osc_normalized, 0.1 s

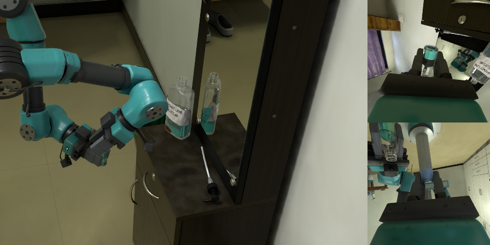R 696 -81 155, -71 -3 -71, 3 -100 0, 22. L 709 -19 52, 76 -60 -25, 62 79 0, 26. Camera 643 -1311 1254, 17 75 -63, 98 -16 8

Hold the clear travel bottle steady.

[-0.021, 0.101, -0.019, -0.001, -0.001, 0.080, 0.74, -0.044, -0.006, 0.003, -0.004, 0.005, -0.020, 1.00]
